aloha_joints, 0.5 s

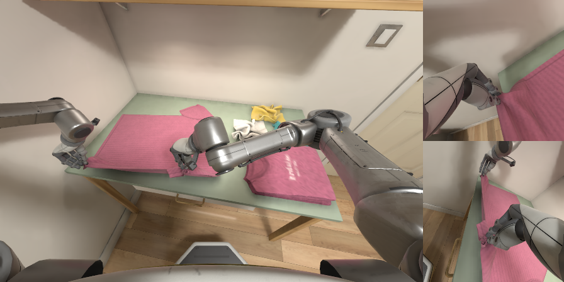R joints 68 31 -80 132 41 -70 60, 431 103 903, -5 0 -100, 52 85 -3, 0, tips 18 45 134, 26 55 136, 5 53 135, -11 51 132. L joints 71 86 -95 98 -114 85 -59, 482 558 848, -13 0 -99, 0 -100 0, 0, tips 17 -41 135, 26 -54 136, 9 -55 136, -11 -51 132. Torso joints 691. Base. Head 0 49. Camera 133 3 1386, 66 0 -75, 0 -100 0
[1.242, 1.503, -1.652, 1.708, -1.993, 1.481, -1.027, 0.00, 0.017, -0.041, 0.135, 0.026, -0.054, 0.136, 0.009, -0.055, 0.136, -0.011, -0.051, 0.132, 1.186, 0.547, -1.389, 2.310, 0.713, -1.225, 1.049, 0.00, 0.018, 0.045, 0.134, 0.026, 0.055, 0.136, 0.005, 0.053, 0.135, -0.011, 0.051, 0.132, 0.691, 0.000, 0.000, 0.000, 0.000, 0.851]

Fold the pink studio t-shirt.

[1.277, 1.423, -1.637, 1.567, -1.943, 1.547, -1.139, 0.00, 0.022, -0.080, 0.116, 0.019, -0.034, 0.126, 0.006, -0.042, 0.129, -0.011, -0.051, 0.132, 1.265, 0.579, -1.310, 2.172, 0.911, -1.137, 0.911, 0.00, 0.022, 0.079, 0.116, 0.019, 0.033, 0.125, 0.006, 0.044, 0.129, -0.011, 0.051, 0.132, 0.691, 0.000, 0.000, 0.000, -0.003, 0.851]
